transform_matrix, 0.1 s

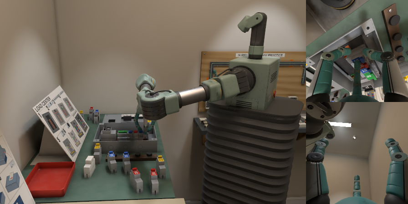R 204 -203 345, -1 15 99, 90 -43 8, 142, tips 0 -82 147, 71 41 147, -71 41 147. L 445 297 94, 2 0 -100, -61 80 -1, 34, tips 0 25 146, 22 -13 146, -22 -12 146. Base. Camera -260 1302 604, 53 -80 -29, -84 -55 1
right matrix: -0.438 0.899 -0.009 0.204 -0.889 -0.431 0.153 -0.203 0.134 0.075 0.988 0.345; gripper: 0.142; thumb: 0.000 -0.082 0.147; index: 0.071 0.041 0.147; middle: -0.071 0.041 0.147
left matrix: -0.795 -0.606 0.017 0.445 -0.606 0.796 0.002 0.297 -0.015 -0.008 -1.000 0.094; gripper: 0.034; thumb: 0.000 0.025 0.146; index: 0.022 -0.013 0.146; middle: -0.022 -0.012 0.146
base: 0.000 0.000 0.000

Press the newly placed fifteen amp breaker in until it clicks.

right matrix: -0.438 0.899 -0.009 0.204 -0.889 -0.431 0.154 -0.203 0.135 0.075 0.988 0.345
left matrix: -0.797 -0.604 0.007 0.443 -0.604 0.797 0.001 0.297 -0.006 -0.003 -1.000 0.078; gripper: 0.035; middle: -0.022 -0.013 0.147
